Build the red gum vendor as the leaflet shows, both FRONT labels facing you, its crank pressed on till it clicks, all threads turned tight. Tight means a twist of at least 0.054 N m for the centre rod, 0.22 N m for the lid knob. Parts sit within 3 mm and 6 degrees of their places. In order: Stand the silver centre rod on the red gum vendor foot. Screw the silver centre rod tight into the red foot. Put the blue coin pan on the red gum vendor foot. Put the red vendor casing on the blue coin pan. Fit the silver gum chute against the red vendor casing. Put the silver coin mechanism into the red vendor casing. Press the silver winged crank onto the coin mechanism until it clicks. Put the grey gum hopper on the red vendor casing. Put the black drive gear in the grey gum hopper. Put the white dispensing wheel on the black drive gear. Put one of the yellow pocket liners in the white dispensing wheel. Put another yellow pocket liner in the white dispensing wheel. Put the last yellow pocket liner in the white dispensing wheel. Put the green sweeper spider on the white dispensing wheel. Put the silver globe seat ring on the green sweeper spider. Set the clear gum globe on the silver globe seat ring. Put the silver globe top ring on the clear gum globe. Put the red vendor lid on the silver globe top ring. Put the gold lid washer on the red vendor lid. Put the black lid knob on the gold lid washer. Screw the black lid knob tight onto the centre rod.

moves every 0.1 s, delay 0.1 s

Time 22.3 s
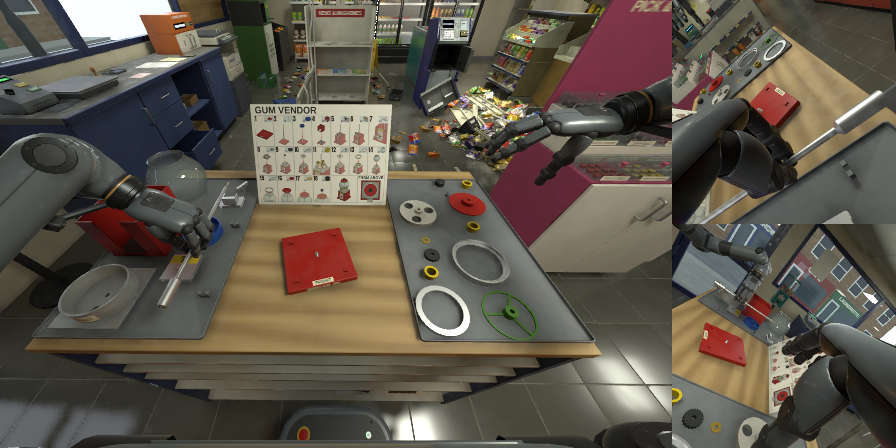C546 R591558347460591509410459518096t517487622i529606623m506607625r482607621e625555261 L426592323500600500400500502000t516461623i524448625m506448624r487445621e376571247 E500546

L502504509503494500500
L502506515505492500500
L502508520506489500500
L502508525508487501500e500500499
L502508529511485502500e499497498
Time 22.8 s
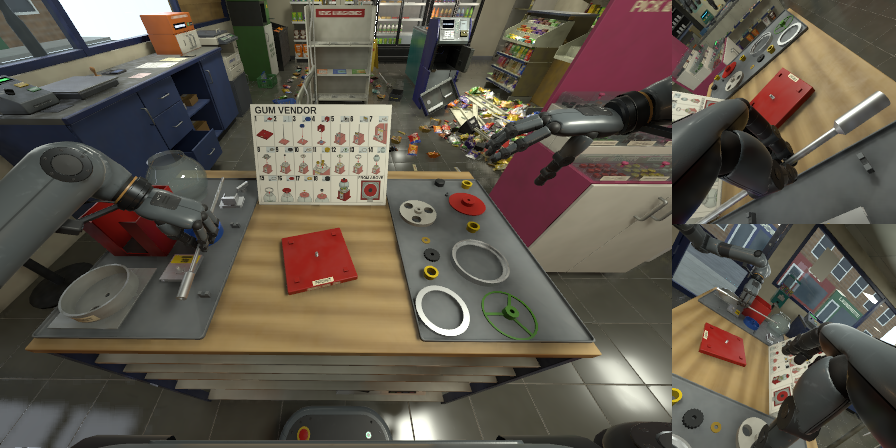C546 R591558347460591509410459518096t517487622i529606623m506607625r482607621e625555261 L427595329500600506401500489000t516461623i524448625m506448624r487445621e376573247 E500546

L502506534514484504500e499497500
L501502537516484505500t503482493r500503499e499495503
L499495541518486506500e499491507
L499487541521489508500e499487510
L503478540524494511500e498484510
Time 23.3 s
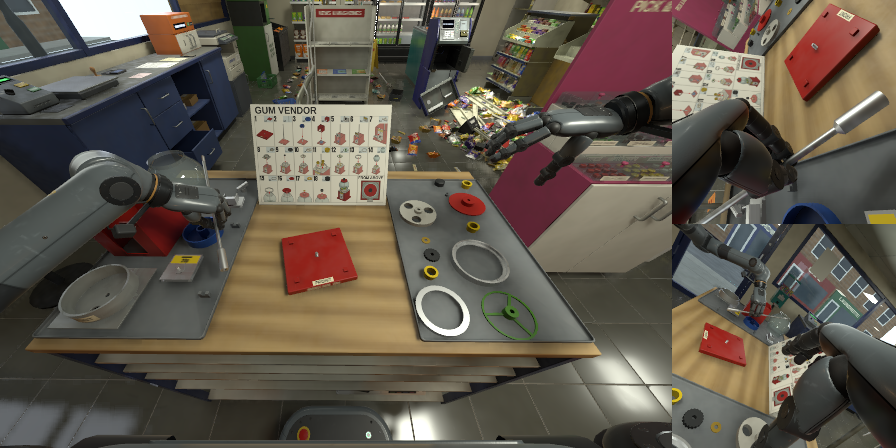C546 R591558347460591509410459518096t517487622i529606623m506607625r482607621e625555261 L427598349488595529408500461000t517461623i524447625m506448624r487445621e376570249 E500546

L512468534529501513500e498480509
L521459525532510513500e495471500
L526460511529516511500e494457495
L524465502524517508500i499513494e496448489
L522471497519518505500e500448488
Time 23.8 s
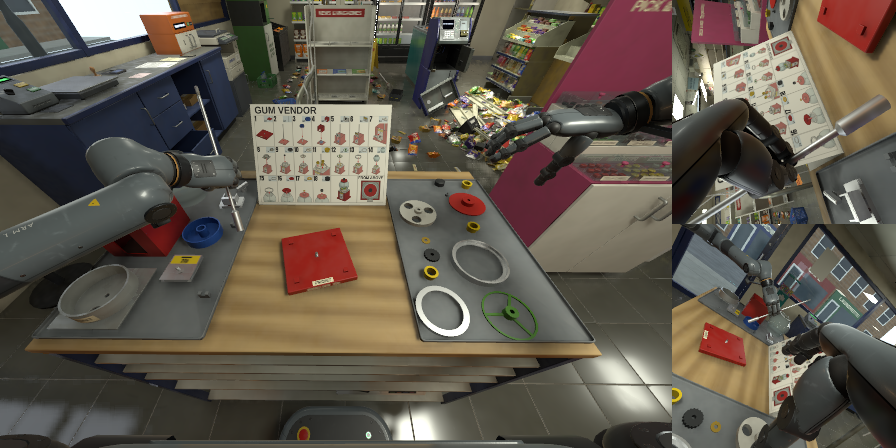C546 R591558347460591509410459518096t517487622i529606623m506607625r482607621e625555261 L434580367475564572405500468000t517461623i524447625m506449624r487446620e374555252 E500546

L523474493517519503500t502485494m500504498e502454487
L523478489516519501500e504466489
L523483486514519500500t503484493i499509496e503480491
L521490485511517500500t503484494e501496495
L520494484509516499500e498509496
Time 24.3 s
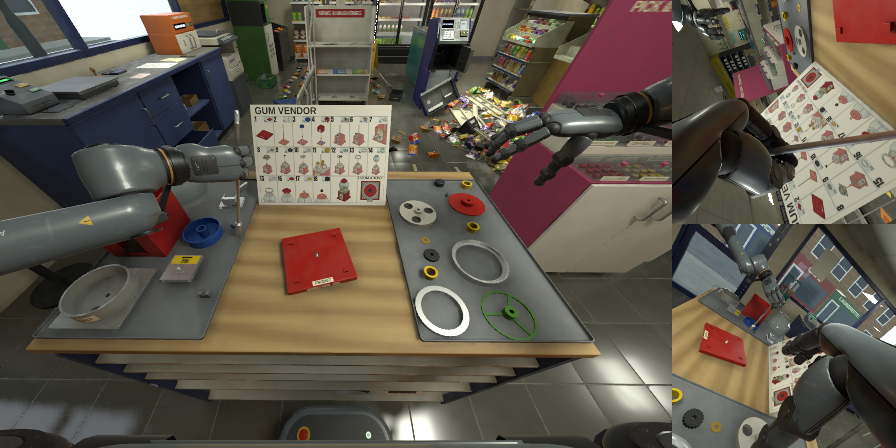C546 R591558347460591509410459518096t517487622i529606623m506607625r482607621e625555261 L447566363501537593400500501000t516458622i524450624m506450623r487448620e375535246 E500546

L523495481509517498500e496517496
L527497474511520498500e495524495
L530500467512523497500e495532495
L529505463511524495500e496538496
L526509463509523495500t503492497i499506498m500502499r500499501e499538498
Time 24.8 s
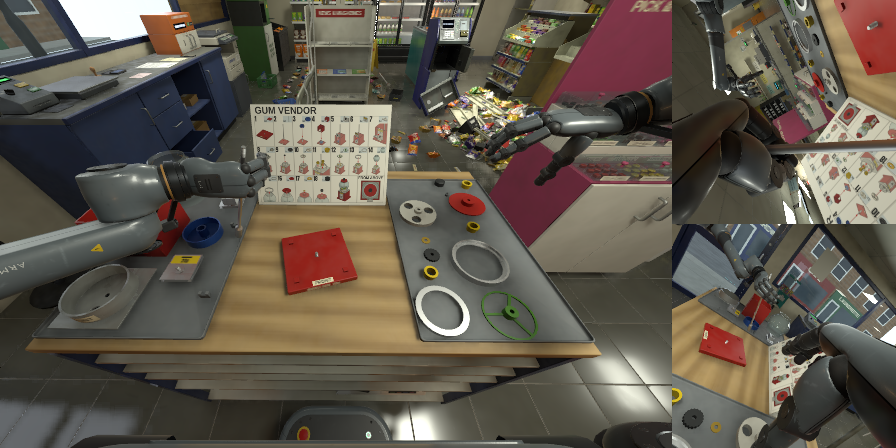C546 R591558347460591509410459518096t517487622i529606623m506607625r482607621e625555261 L463563350536517592407500536000t515457622i524449624m506450624r487448620e373545244 E500546

L522512465507520495500t501501500i500501500m500500501r500498501e501535498
L518513469505517496500t502495498i500505499m500501500r500499500e502527499
L514511473503514496500t503486494i499509496m500504498r500502499e502523497
L511509479501511496500t504481493i499510495r500503499e502518498
L509507484500508495500m500504498r500502499
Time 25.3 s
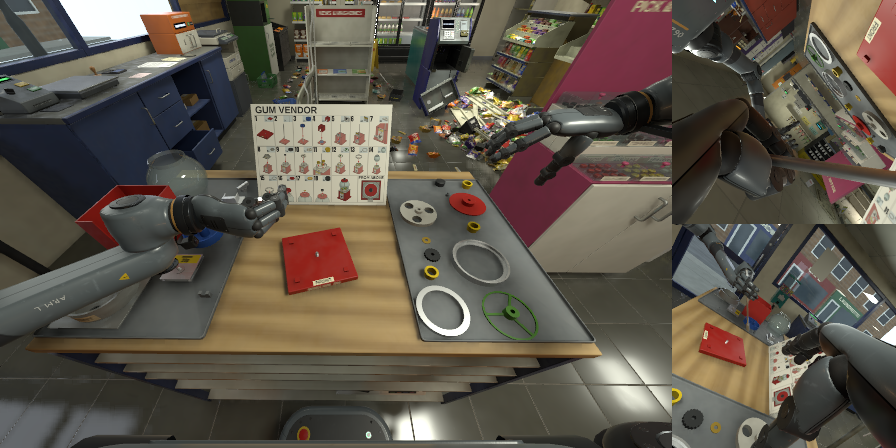C546 R591558347460591509410459518096t517487622i529606623m506607625r482607621e625555261 L475568332565503576424497565000t514460622i524451624m506450624r487444621e373561242 E500546

L506503490499505495500t505482494
L504501495497503495500i499507497
Lr500502499
hold
hold
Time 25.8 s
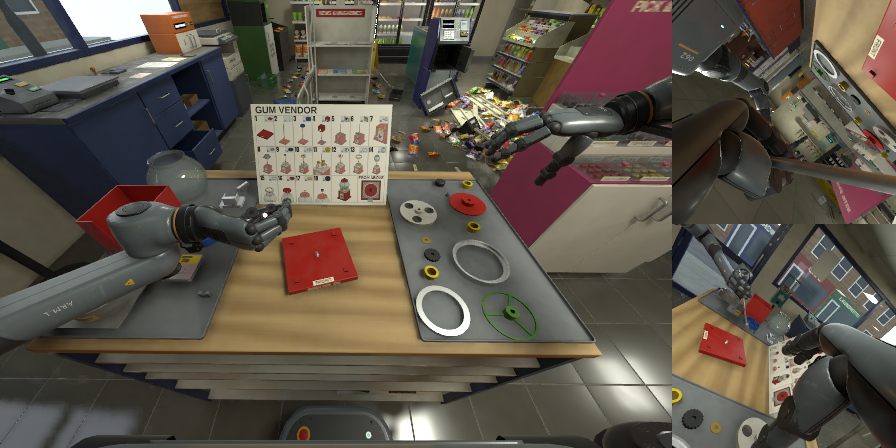C546 R591558347460591509410459518096t517487622i529606623m506607625r482607621e625555261 L477570328571501570430494571000t513459622i524452623m506450624r486442621e373562242 E500546

L508504502496500493500r500502499
L515509507
L524516513495500492500r500502499
L529521517493501491500r500502500
L526521515493501491500r500502499
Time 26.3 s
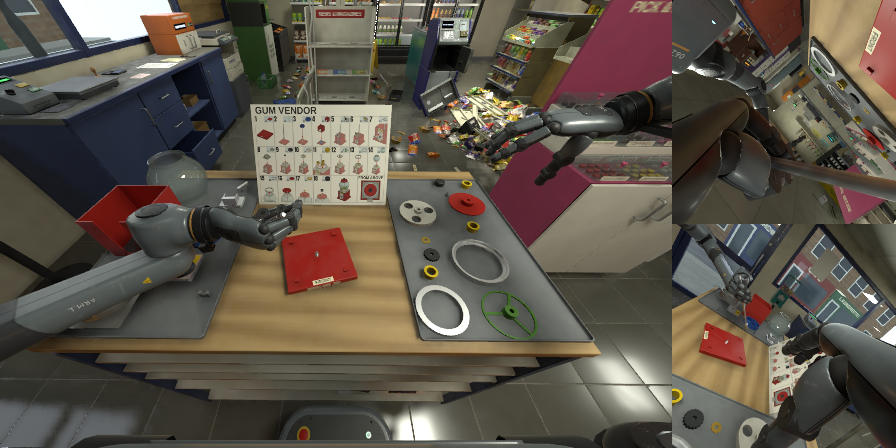C545 R591558347460591509410459518096t517487622i529606623m506607625r482607621e625555261 L482573331571500571429495571000t512459622i523453623m506450624r486437621e375568248 E500546

L518517511493500491500r500503499
L509510505r500504499
L504505501i500504498r500503499
hold
Lr500503499
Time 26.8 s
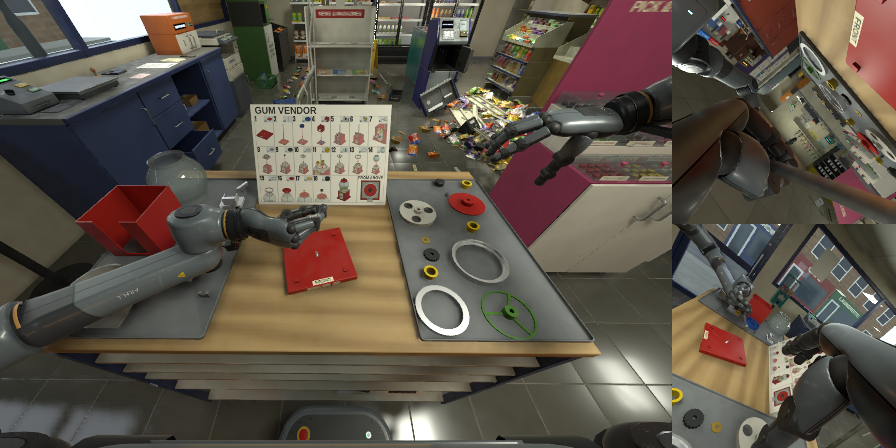C546 R591558347460591509410459518096t517487622i529606623m506607625r482607621e625555261 L490579336571502570430495571000t511459621i523455622m506449624r485430621e378573257 E500546

L502504501494500488500r500502500
L501505503490500487500
L499506504486500486500r500502500
L498507506484500484500r500503499
L498509506483500483500r500503499
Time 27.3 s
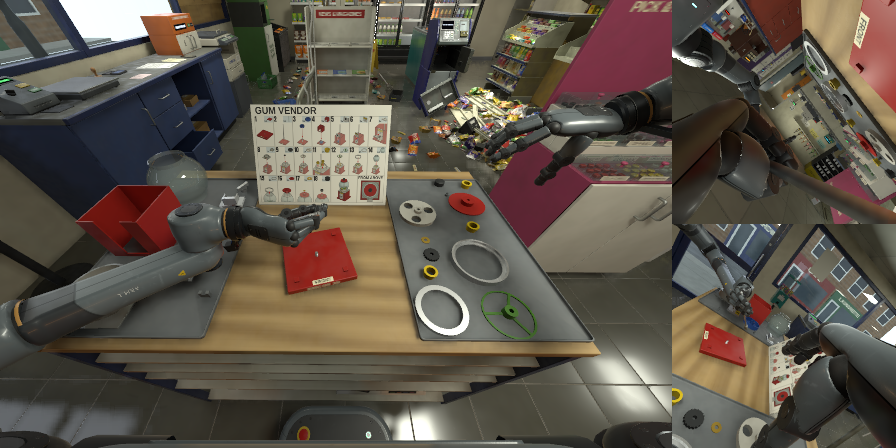C545 R591558347460591509410459518096t517487622i529606623m506607625r482607621e625555261 L489579337571505570430501571000t509458621i523456621m506448625r485425621e378572258 E500546

L499509504486500484500r500503500
Lt513485496r500502500
hold
Lr500503500
L500508502492499484500r500503500
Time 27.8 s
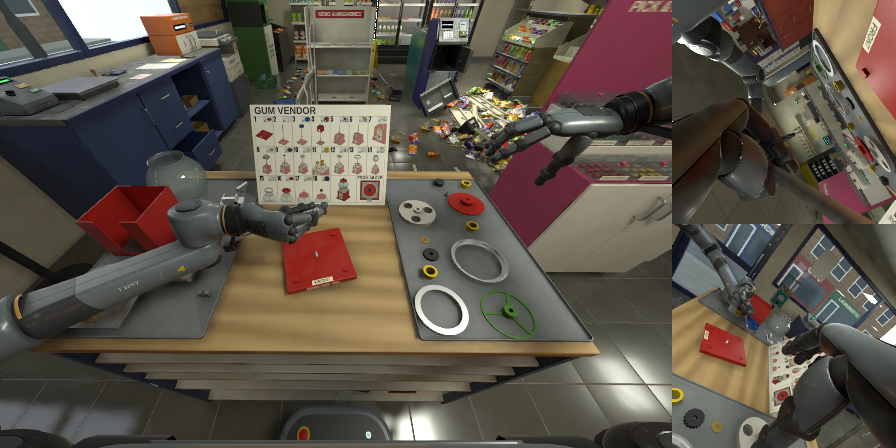C545 R591558347460591509411459518096t517487622i529606623m506607625r482607621e625555261 L488579338571511569430508571000t505457620i523459620m506446626r484419620e378571259 E500546

L500510501r500503500
L500514500492500483500r500503500
L500518500492500482500r500503501
L499521500492499481500r500503501
L498522500r500504501
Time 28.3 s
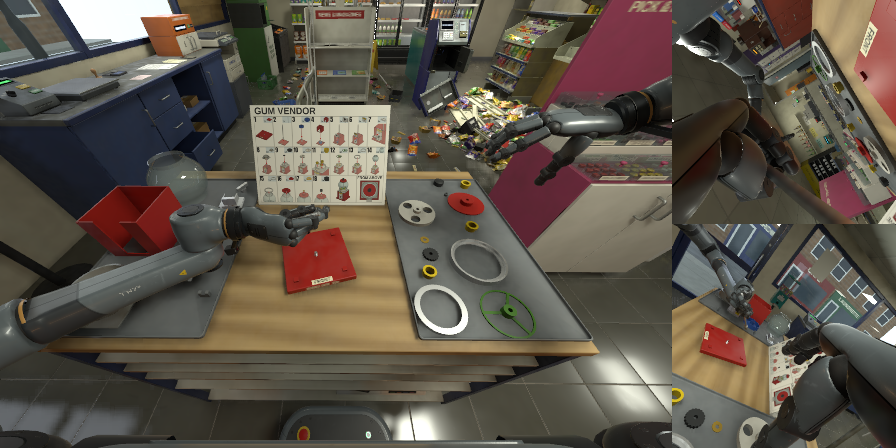C545 R591558348460591509411459518096t517487622i529606623m506607625r482607621e624555262 L488582337571510570429508570000t502456618i523459620m506446626r484412620e378573259 E500546

L497520502490500480500r500504501
Lr500504501
Lt519488499r500504501
L497515504490502479500r500504501
L497514504r500505501
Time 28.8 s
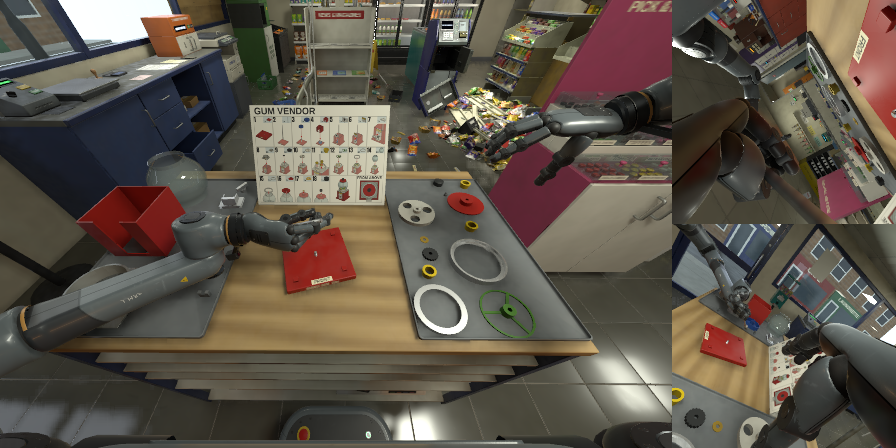C545 R591558348460591509411459518096t517487622i529606623m506607625r482607621e624555262 L488584337570510571428507569000t499455617i523459620m506447625r483405620e377574257 E500546

L496514504r500505501
L494517507490502476500
L492520509489501474500r500506501
L493518507489501475500r501508502
Lr501509503
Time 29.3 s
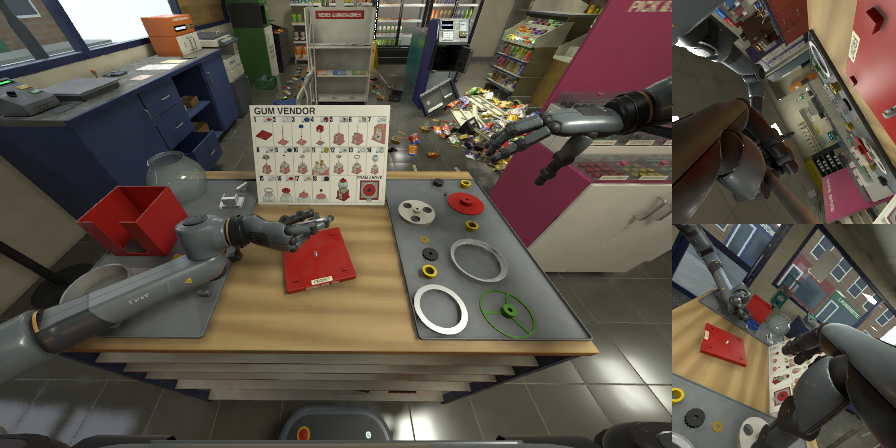C545 R591558348460591509411459518096t517487622i529606623m506607625r482607621e624555262 L487586338571507570430512570000t499456617i523459620m506448625r482395618e379577257 E500546

L497512503r501510503
Lr501510503
Lr501510503
L497512503489500480500
L497512503487500481500r501510503
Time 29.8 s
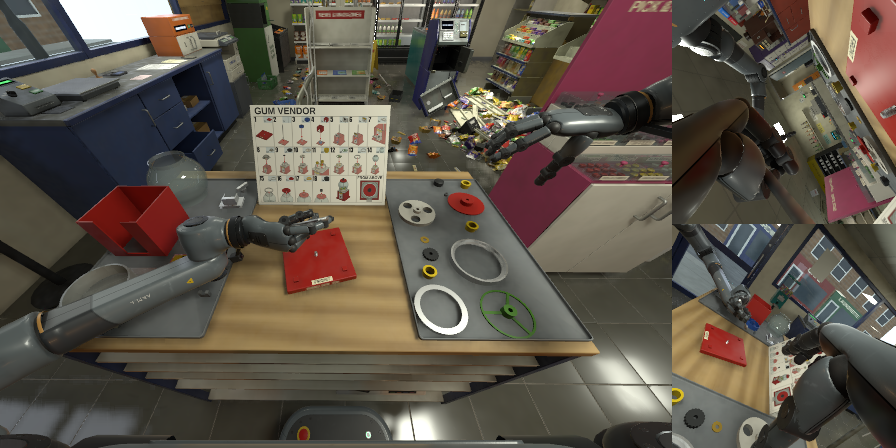C545 R591558348460591509411459518096t517487622i529606623m506607625r482607621e624555262 L487586338571507570430513570000t499456617i523459620m506448625r482392618e379579257 E500546

Lr501510503
L498512502489500480500
Lr501510504
hold
L498511502r501510504
L499509502491499482500r501509503
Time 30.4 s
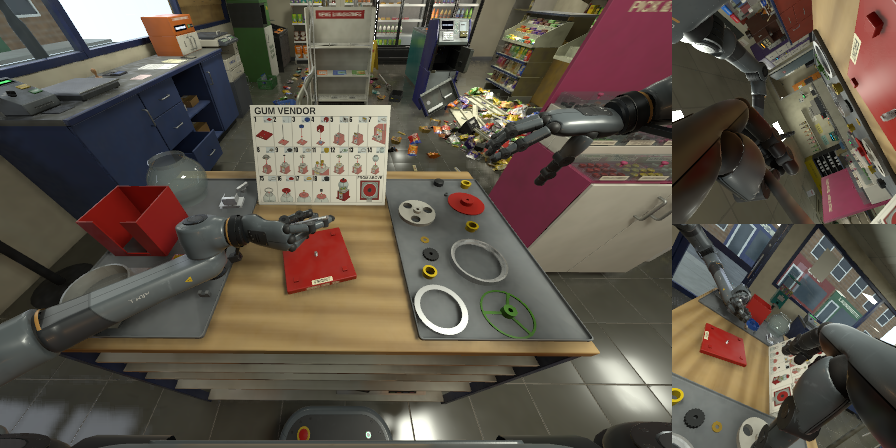C545 R591558348460591509411459518096t517487622i529606623m506607625r482607621e624555262 L487586338571509569430515570000t499456617i523459620m506448625r482389618e379577257 E500546

L500507502492499484500
L501503501493500486500
L502499500495500489500
L503498499495499491500
L504498499495499491500
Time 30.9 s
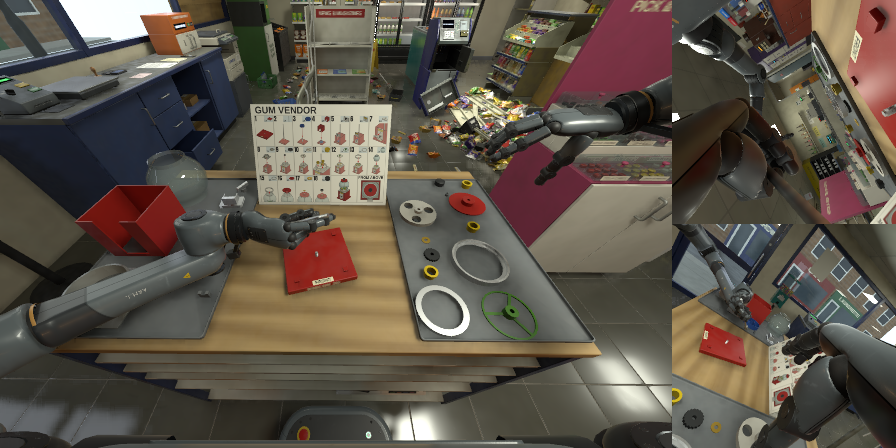C546 R591558347460591509410459518096t517487622i529606623m506607625r482607621e625555261 L488585338572511569430512571000t503456619i523459620m506447626r482391619e379575258 E500546

L504499498496499491500
hold
R501500499
Lt514486497
hold
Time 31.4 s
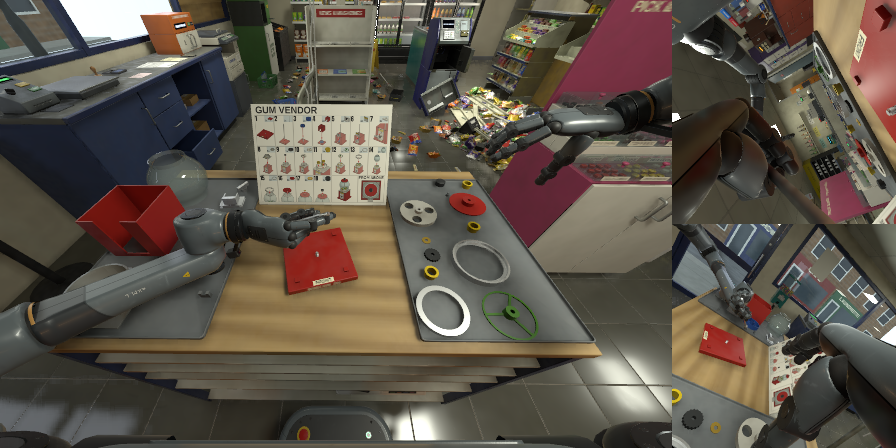C546 R591558347460591509410459518096t517487622i529606623m506607625r482607621e625555261 L488584338572511568431513571000t504456619i523459620m506447626r482392620e379575258 E500546

L502499501495498491500
L500496503495498489500
L496492506494497487500
R500501500 L491488509493496485500
L486484513493495483500
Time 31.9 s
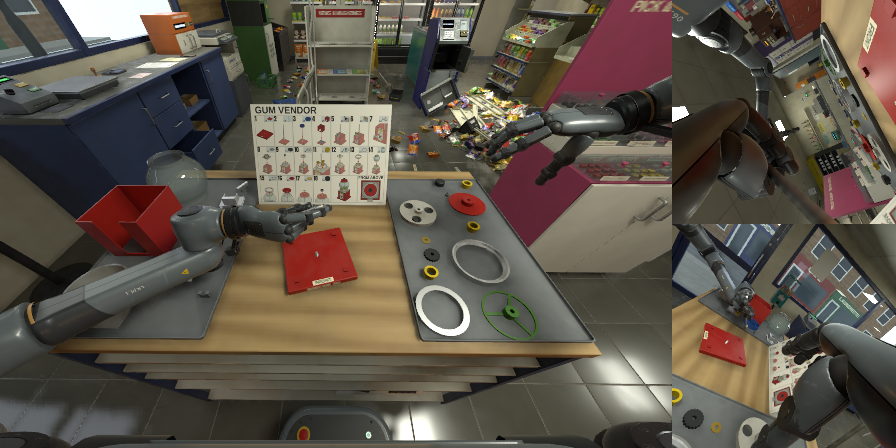C546 R591558347460591509410459518096t517487622i529606623m506607625r482607621e625555261 L486581340572509569431518570000t504456619i523459620m506446626r482392620e379575257 E500546

L483483515493494481500
L481483516492494480500
R499500501 L479484516492494480500
L477486517492493480500
L476488517493493480500
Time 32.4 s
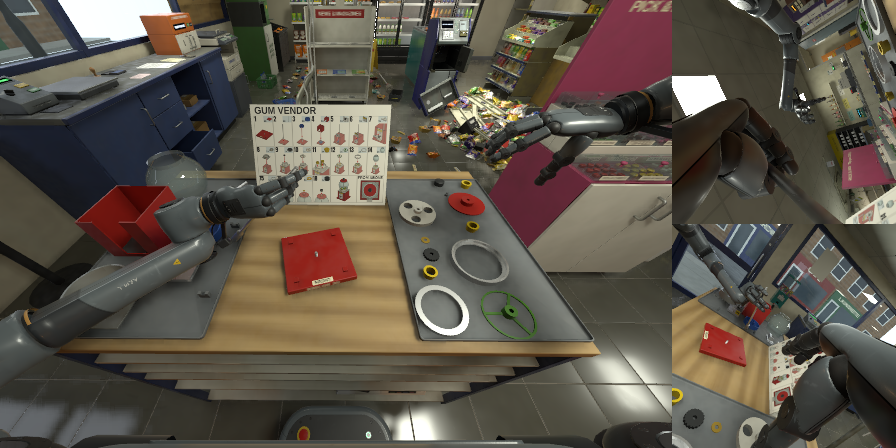C546 R591558347460591509411459518096t517487622i529606623m506607625r482607621e625555261 L476569348567499574432538562000t504455619i523459620m506446626r482391619e380580255 E500546

L475490516493494480500
L474492516493494480500
L473494516493494480500
L472496516493493480500
L471498516493493480500
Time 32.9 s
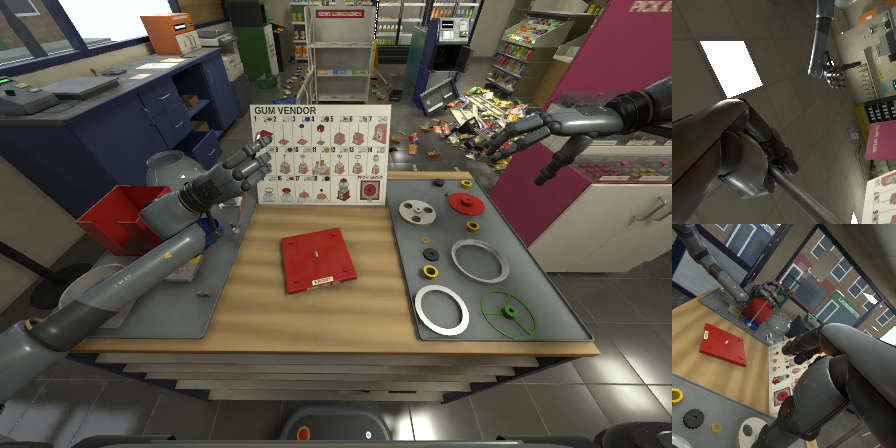C546 R591558347460591509411459518096t517487622i529606623m506607625r482607621e625555261 L462560356559491580438558552000t504454619i523459620m506445626r482390619e382585253 E500546

L472500515493494481500
L476500514494495483500
L481500511495496485500e510516496
L488500507497497488500
L494499504498498491500
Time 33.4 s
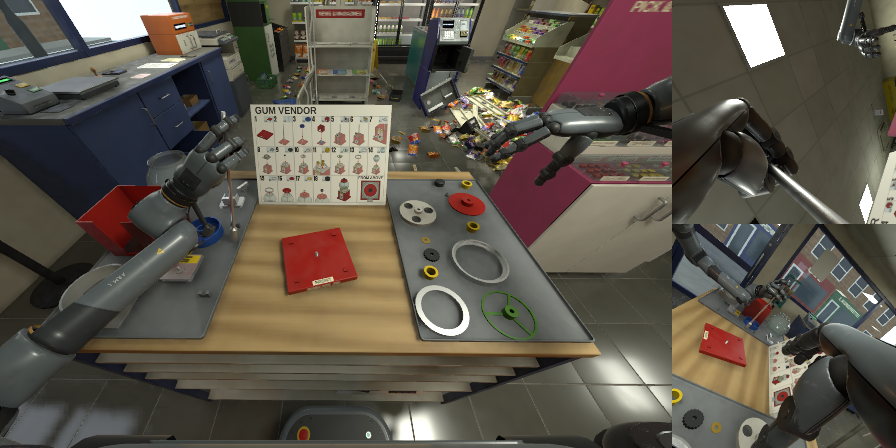C546 R591558347460591509410459518096t517487622i529606623m506607625r482607621e625555261 L451556362551487585446572543000t505454619i523459620m506445627r482391619e384590251 E500546

L498499502
L500499501
hold
Lr500506502
hold
hold
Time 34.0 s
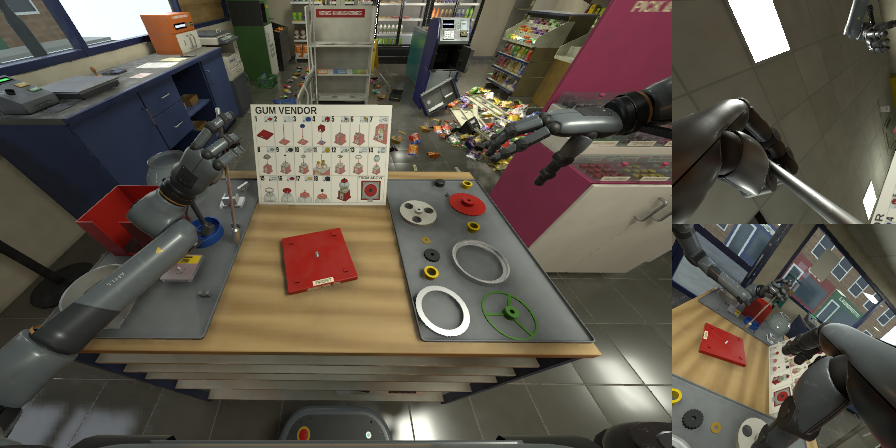C546 R591558347460591509410459518096t517487622i529606623m506607625r482607621e625555261 L450555362550486585448574543000t508454620i523459620m506445627r482393620e385590250 E500546

hold
L501501500499499496500r500505502
L501501500499499497500
L501500500500500498500
L500499501500500499500r500504501
L500497501499499499500
L500492500499499499500t509489496
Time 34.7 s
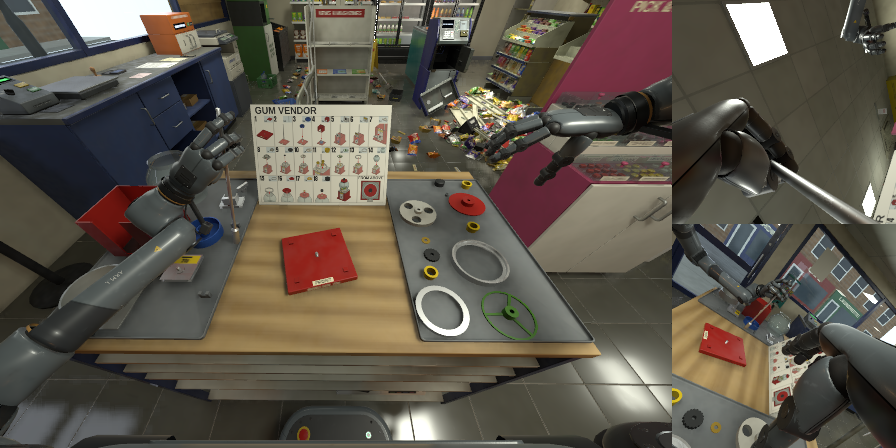C546 R591558347460591509410459518096t517487622i529606623m506607625r482607621e625555261 L449555362551487585446572544000t510454620i523459620m506445627r482394621e384589251 E500546

L501488499r500504501
L501487499
L500487500
L499490501t507492497i500500501m500509495r500501500
L499494501t507491497i500501500r500501500
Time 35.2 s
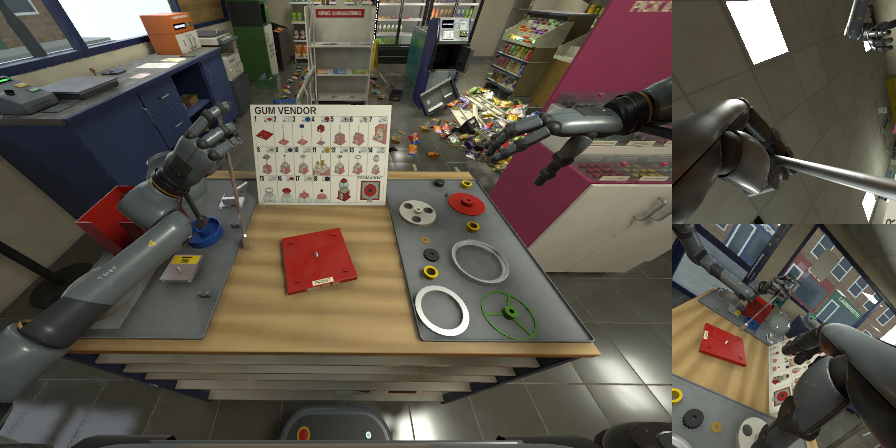C546 R591558347460591509410459518096t517487622i529606623m506607625r482607621e625555261 L449549362551487585446572543000t512453620i523458621m506445627r482398622e383587251 E500546

hold
Lr500501500
Lt507490496
Li500501499m500510495r500501500
Lr500501500
Rr500498500 Lt507490496
Rr502480501 Lr500501500
Rr504449488 Lr500501500
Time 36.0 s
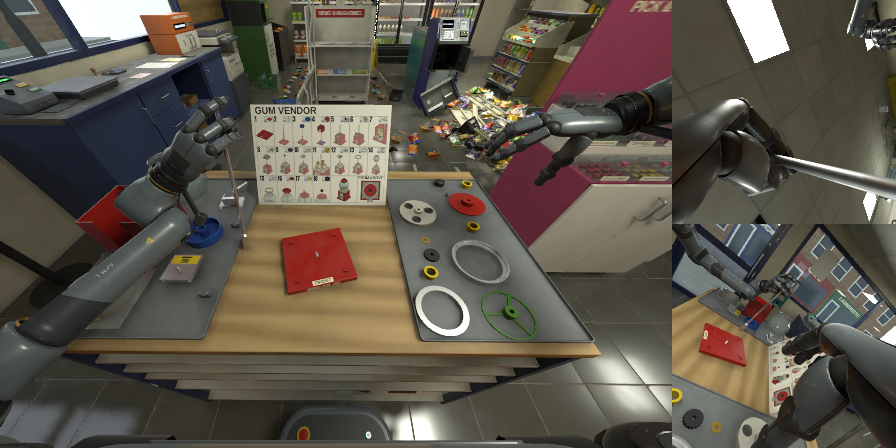C546 R591558347460591509410459518096t517487622i529606623m506607625r482607621e625555261 L449548363550487585446573543000t512452620i523458621m506444627r483400622e383587252 E500546

Rr505438459
Rr503457448 Lr500501500
Rr501484460 Lr500501500
Rr500497485 Lt506490496m500509495
Rr500500494 Li500501500r500502500
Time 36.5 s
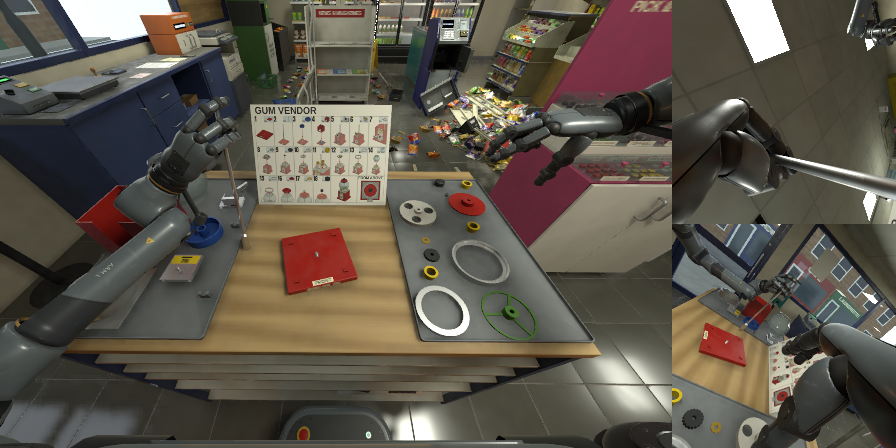C546 R591558347460591509410459518096t517487622i529606623m506607625r487541573e625555261 L449548363550487585446573543000t512452620i523458621m506444627r483401622e383587252 E500546

R499500500r500500497
R495501500499501500500
R490503501497501500500t500503501i500498501m500497500 Li500501499r500502500
R481507502495502501500t500508502i499492501m500492500 Lt507490496m500510495
R471509503493503502500t500512502i499489501m500488500
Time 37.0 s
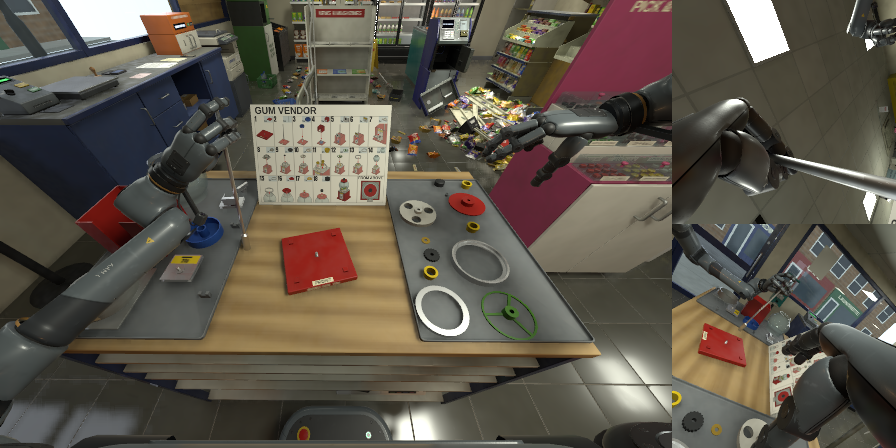C546 R588559348460591507411460520096t517487622i529606624m506607625r487540567e625555261 L449548363550487585446573543000t512452620i523458621m506444626r483403621e383587252 E500546

R462512504491504502500t500510501i499488500m500488500 Lr500502500
R456514505490505502500t500511500i499489500m500488500e498504505
R453515505489506502500t500510500i499488500m500488500
R452515505489506503500t500510500i499488500m500488500 Lr500502500
R452515505489506503500t500511500i499488500m500488500
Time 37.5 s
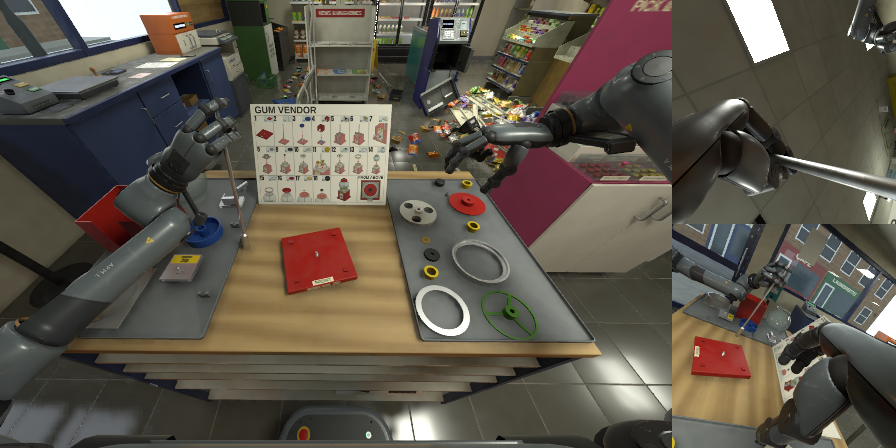C546 R567566349457590494414462534067t517504624i527587625m506588625r487540567e624558264 L449547363550487586446573543000t512452620i523457621m506444627r483406621e383587252 E500546

R453516505489506503500t500510500i499489500m500488500
R452515505489506503500t500509500i500495500m500495500e492506515 Lr500502500
R451515505488506503500t500508500i500496500m500495500e490507517
R452516505488506502500t500506499i500495499m500496499r500500499e488508519 Lr500502500
R451517505489506502500t500500499i500498500m500498500e487509519 Lr500502500
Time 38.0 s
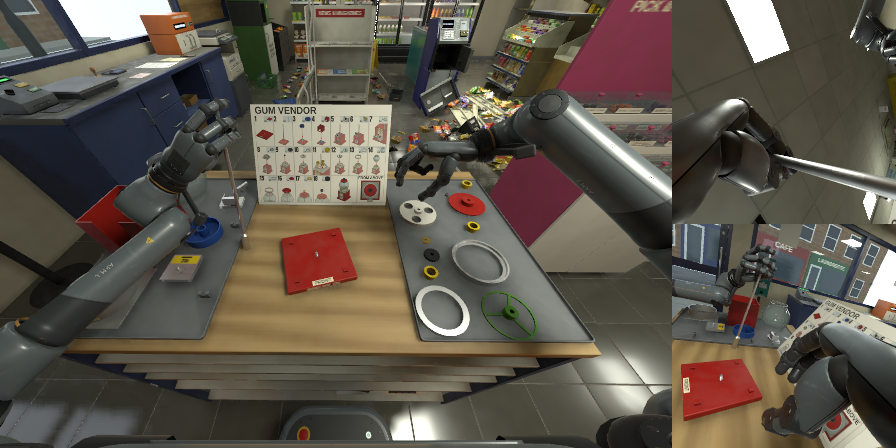C546 R540574352451585479421467551040t517518624i526574625m506575625r487540567e619563273 L449547363550487586446573543000t512452620i523457621m506444627r483408621e383587252 E500546

R452516505489506503500t500502500i500499500m500499500e486510518 Lr500502500
R452516504489506503500t500512498i500495499m500495499r500500498e483510520 Lr500502500
R452516505489506503500t500501500i500501500m500500501r500500501e482508520 Lr500502500
R452516505489506503500t500499500m500501500r500500501 Lr500502500
R452516505489506502500 Lt506496499i500498501m500508496
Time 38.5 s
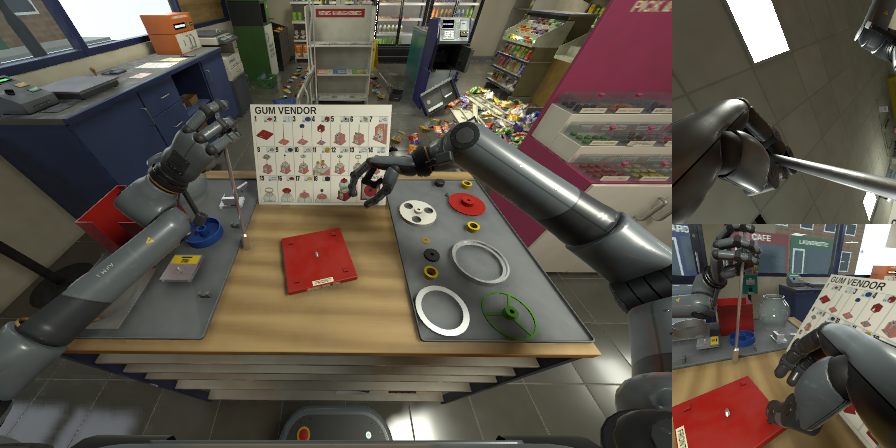C546 R513583354444576465428477565026t517527623i526569624m506569624r487540565e610568284 L449548363550487586446573543000t512452620i523457621m506444627r484411621e383587252 E500546

R452516505489506502500m500501500 Lt506501501i500496502m500507497r500501500
R452517505489507503500
R452517505489507503500e474506518
R452516505488506503500
R453516505489506502500
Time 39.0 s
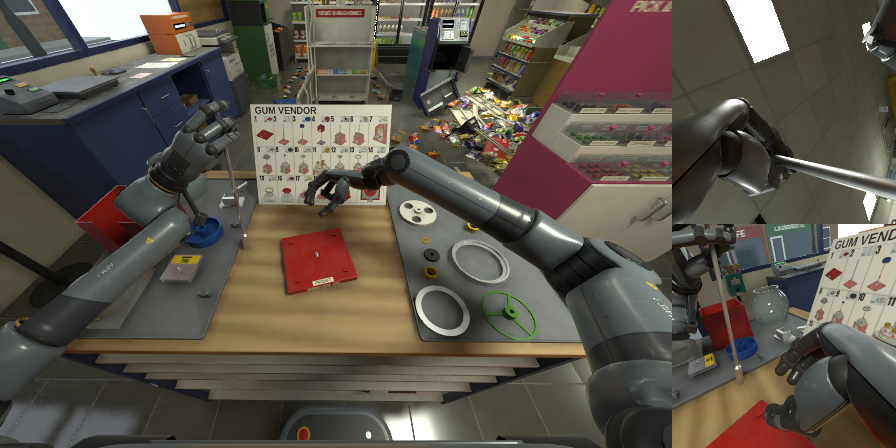C546 R486592356437564456436489576034t517522623i526572625m506572625r487540567e596572296 L449547363550487586446573543000t512454621i523457621m506444627r484411621e383587252 E500546

R452517504489506502500
R454517503490506502500
R458517500491506502500
R463517497493505501500e475504507
R472516495496503501500e481503505
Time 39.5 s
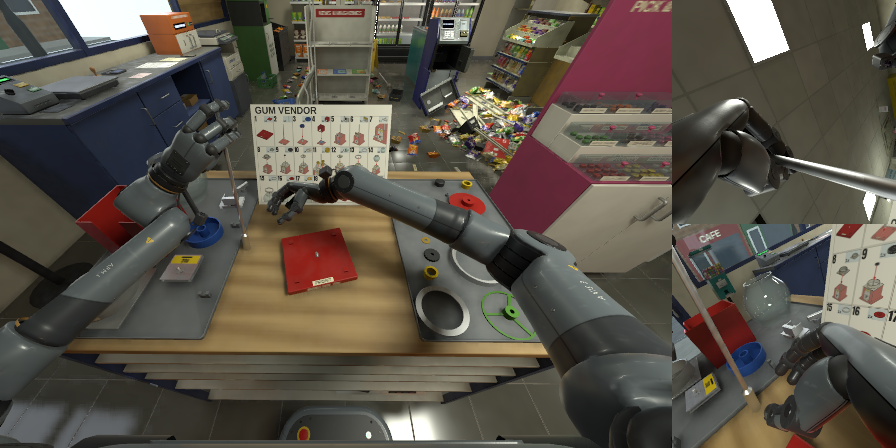C546 R461600357430551450444504583034t517522623i526572625m506572625r487540567e578577303 L449548363550487586446573543000t512454621i523457621m506444627r484411621e383587252 E500546

R480513494
R488509495499501500500
R494505497
R498502498
hold
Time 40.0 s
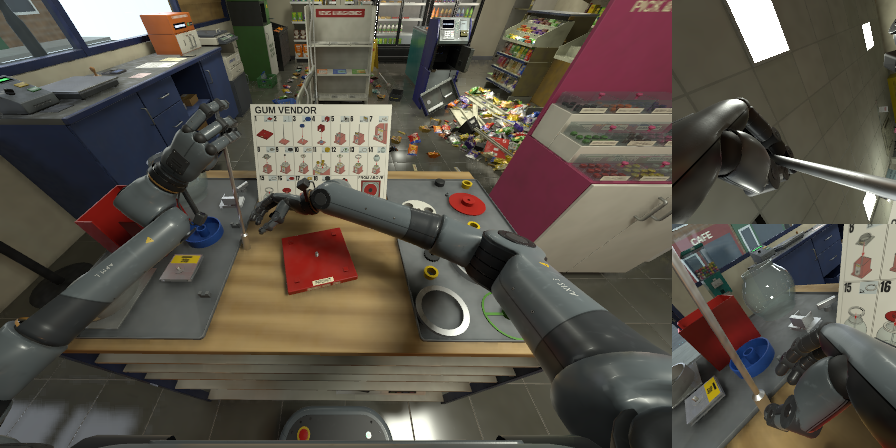C546 R450606355428548449446507584034t517522623i526572625m506572625r487540567e571578305 L449547363550487585446573543000t512454621i523457621m506444627r484411621e383587252 E500546

hold
hold
R497502499
R493504496
R488507493
R485509491
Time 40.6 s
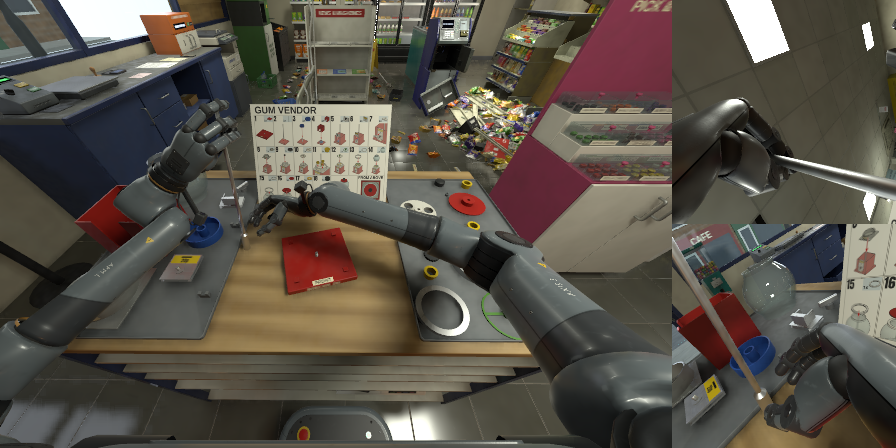C546 R449607353428548450446507584034t517522623i526572625m506572625r487540567e570579305 L449547363550487585446573543000t512454621i523457621m506444627r484411621e383587252 E500546

R485510491
R487508491
R492506494
R495504496
hold
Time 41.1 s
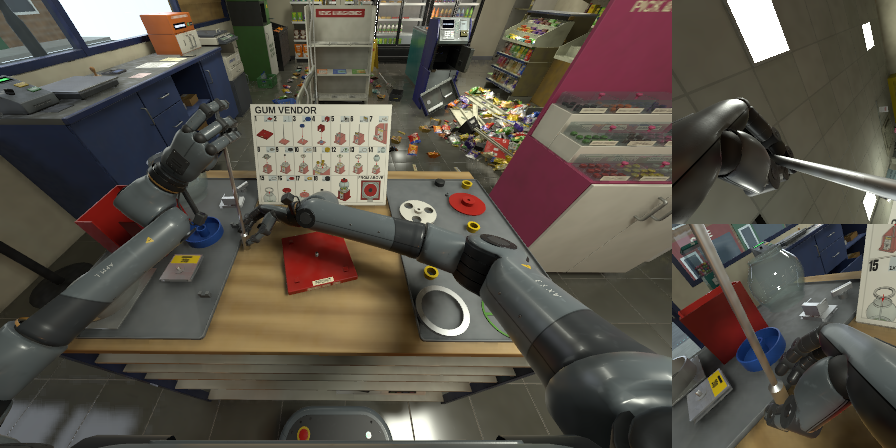C546 R442612349428548449446507584034t517522623i526572625m506572625r487540567e566581305 L449547363550487585446573543000t512454621i523457621m506444627r484411621e383587252 E500546

hold
hold
Rt500504500i500496500m500495500
hold
Rt500504500i500495500m500495500
Rt500503500i500495500m500495500
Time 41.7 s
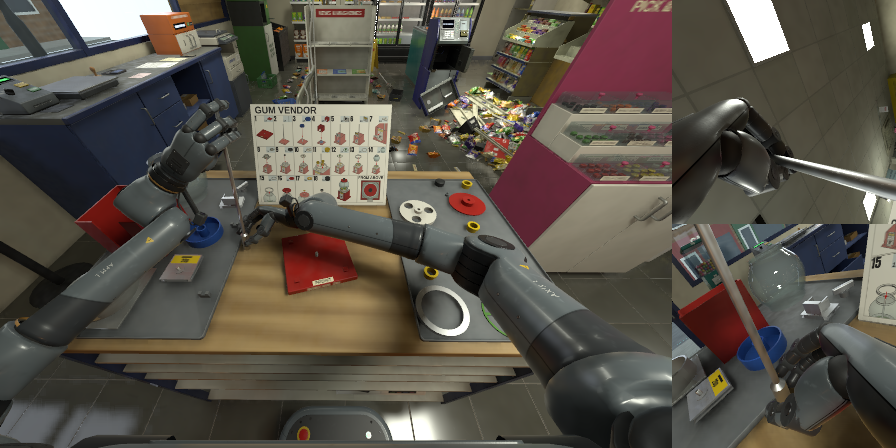C546 R441612349428548450446507584027t517525623i526569625m506568625r487540567e565581305 L449547363550487585446573543000t512454621i523457621m506444627r484411621e383587252 E500546

Rt500503500i500496500m500495500
Rt500503500i500495500m500495500
Rt500503500i500495500m500495500
Rt500503500i500495500m500495500
Rt500504500i500495500m500499499
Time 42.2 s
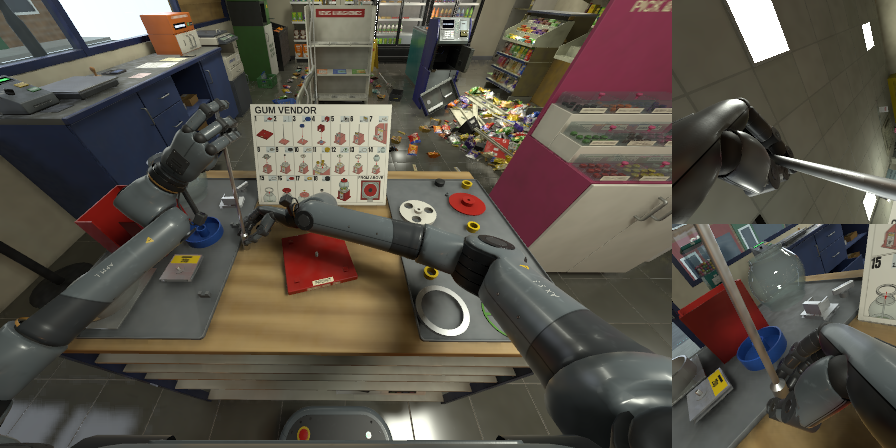C546 R441612349428548450446507584016t517529623i525562625m506562625r487540567e565581305 L449547363550487585446573543000t512454621i523457621m506444627r484411621e383587252 E500546

Rt500499500i500495500
Rt500505499i500497499m500496498
Rt501515495i499493497m500490497r500500497
Rt503526491i499489495m500487495
Rt503528489i499487495m500487494r500500497
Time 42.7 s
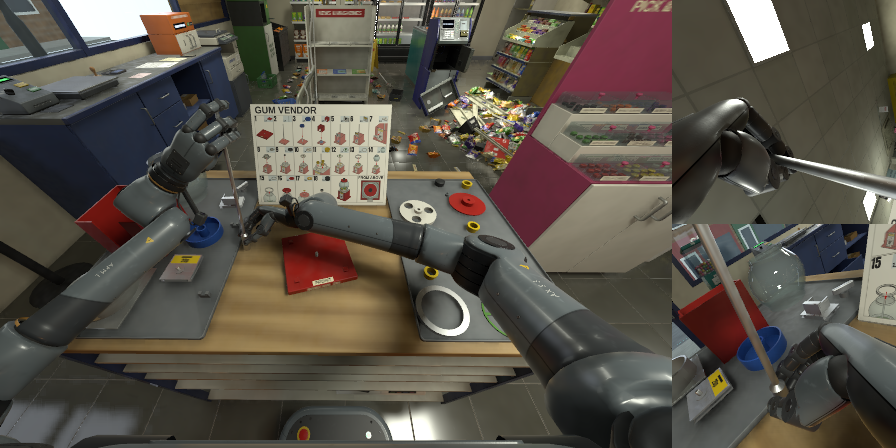C546 R441612349428548450446507584012t517531623i525559624m506559624r487540565e565581305 L449547363550487585446573543000t512454621i523457621m506444627r484411621e383587252 E500546

Ri499487495m500487494r500500497
Rr500500497
Rr500500497
Rm500486494r500500497
hold
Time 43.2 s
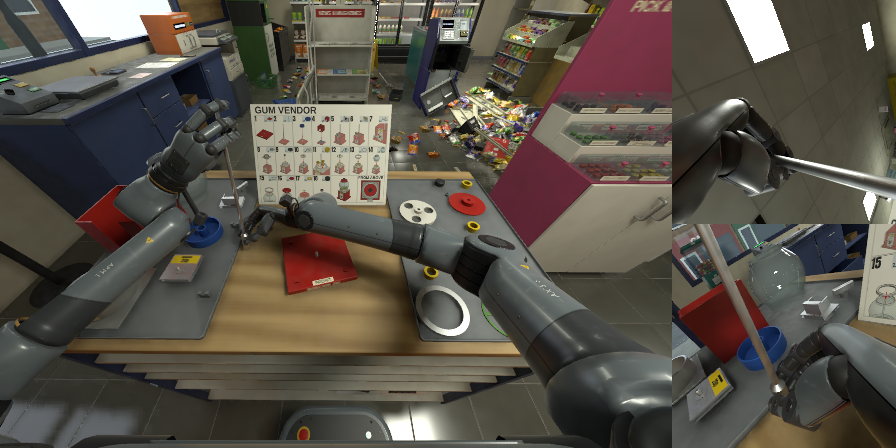C546 R441612349428548450446507584011t517532623i525559624m506559624r487540561e565581305 L449547363550487585446573543000t512454621i523457621m506444627r484411621e383587252 E500546

Rr500501497
hold
hold
Rr500501499
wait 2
L500499499t504504502i501491504m500501499r500499500
L500498500t500525505i503470507m500487501r499492501
L500498500t503545504i504454506m500458500r499485500
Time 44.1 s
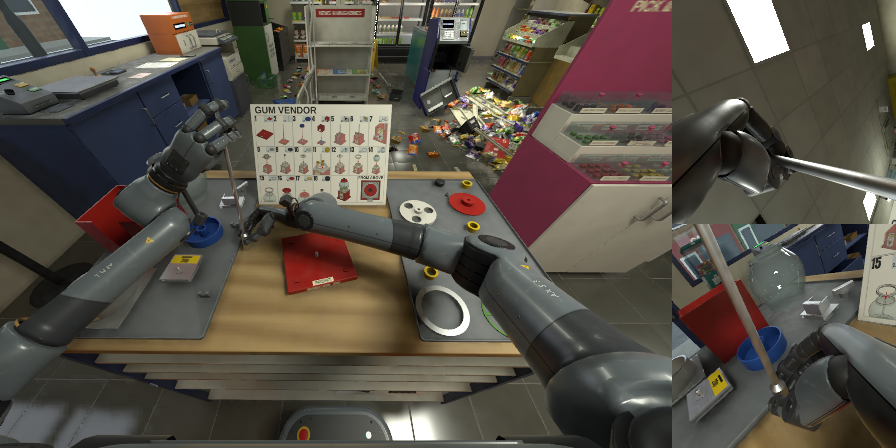C546 R441612349428548450446507584011t517532623i525559624m506559624r487542557e565581305 L449547363550487585446573543000t512454621i523455622m506443627r484411621e383587252 E500546

L501498500t504552502i505448502m500455499r499484499
L501498500t504539497i503466497r499490499
L500498500i502480495m500483496r500495499
L500498500
L500498500m500496499r500499500
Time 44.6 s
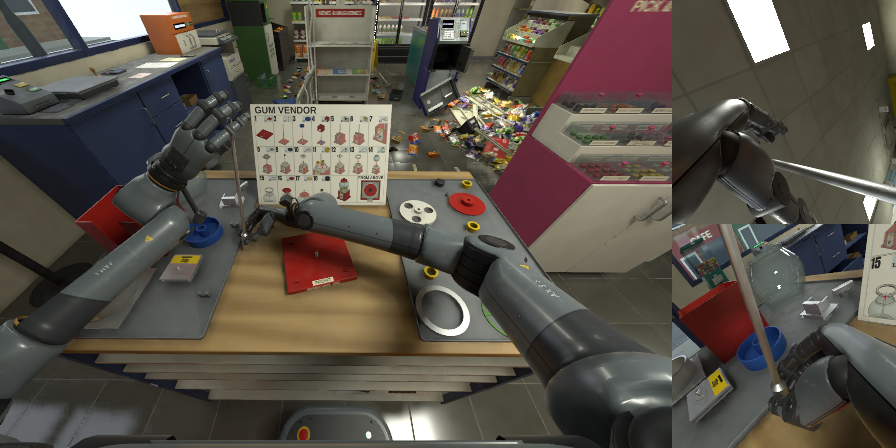C546 R441612349428548450446507584010t517532623i525559624m506558625r487542557e565581305 L449546363550487585446573543096t517511623i529399625m506396625r482394621e383587252 E500546

hold
Lt500501500
hold
hold
L498499495
L495498490
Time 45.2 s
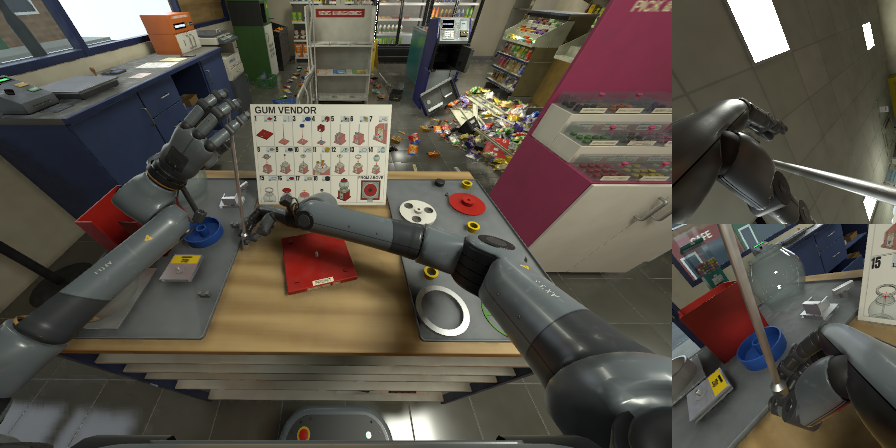C546 R441612349428548450446507584010t517532623i525559624m506558625r487542557e565581305 L449546363550487585446573543096t517513622i529399625m506393625r482393621e383587252 E500546

L489496484
L484493477
R499499499501500499500t504526490m500486493r500501500 L478488473
R500499499502500499500 L474484473
R500498500504500498500 L472482475
